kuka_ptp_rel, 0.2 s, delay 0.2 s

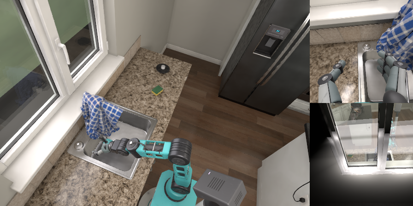R joints -6 8 116 5 4 95, 559 30 262, 78 -1 -62, -2 -100 -1, 72, tips 0 -44 122, 19 43 123, 0 43 123, -19 43 123. Camera 182 428 1364, 13 -60 -79, -93 -35 12

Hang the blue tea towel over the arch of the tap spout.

PTP_REL {A1 -0.11, A2 -0.92, A3 0.32, A4 -0.51, A5 0.35, A6 -0.63}
GRIP(72.8)
